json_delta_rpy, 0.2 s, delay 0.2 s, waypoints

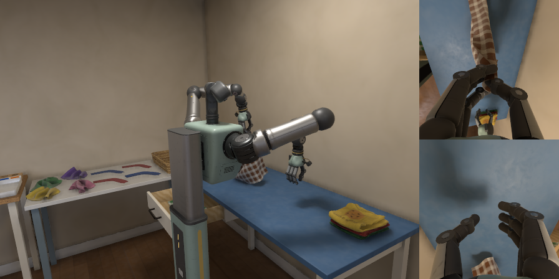R 497 -150 1001, 0 2 -100, -100 0 0, 35, tips 0 -27 145, 23 25 147, 0 26 147, -23 25 146. L 496 274 1218, 22 0 -98, 97 -8 22, 0, tips 0 0 141, 23 5 141, 0 -13 148, -23 4 142. Base. Camera -656 -1152 1559, 50 84 -21, 85 -52 -5

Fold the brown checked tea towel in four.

{"right": {"position": {"x": 0.1, "y": 0.7, "z": -0.1}, "thumb": {"thumb_x": 0.0, "thumb_y": -0.3, "thumb_z": -0.1}, "index": {"index_x": 0.0, "index_y": 0.1, "index_z": 0.0}, "middle": {"middle_x": 0.0, "middle_y": 0.3, "middle_z": 0.0}, "ring": {"ring_x": 0.0, "ring_y": 0.1, "ring_z": -0.1}}, "left": {"position": {"x": 4.4, "y": -21.0, "z": 32.5}, "rotation": {"roll": -0.6, "pitch": -3.1, "yaw": 0.5}, "thumb": {"thumb_x": 0.0, "thumb_y": -12.9, "thumb_z": -7.9}, "index": {"index_x": 0.0, "index_y": -0.5, "index_z": -0.1}, "middle": {"middle_x": 0.0, "middle_y": 18.3, "middle_z": -7.9}, "ring": {"ring_x": 0.0, "ring_y": 2.2, "ring_z": -1.5}}, "base": {"forward": 0.2, "left": 0.2, "turn_left": 0.0}}
